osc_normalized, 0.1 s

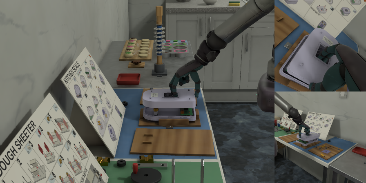R 416 131 94, -1 -1 -100, 97 26 -1, 61, tips 15 7 124, 24 83 125, 6 83 125, -10 42 56, -22 42 50. Base. Camera 60 1636 641, 33 -89 -33, -94 -34 -2

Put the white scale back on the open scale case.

[0.000, 0.006, -0.042, 0.000, 0.000, 0.000, 0.04, 0.000, 0.000, 0.000, 0.000, 0.000, 0.000, 0.000, 0.000, 0.000, 0.000, 0.000, 0.000, 0.000, 0.000, 0.000, 0.000, 0.000, 0.000]
